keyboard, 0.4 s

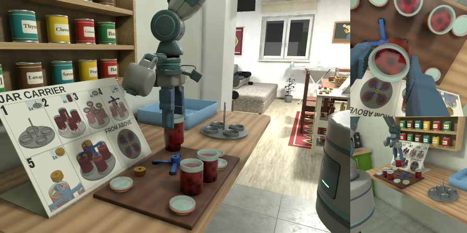R -16 194 682, 0 100 -1, -43 0 -90, 58. Base. Camera 361, 0 25 97, 100 0 0

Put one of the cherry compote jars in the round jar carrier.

> d31 r3 w90 x15
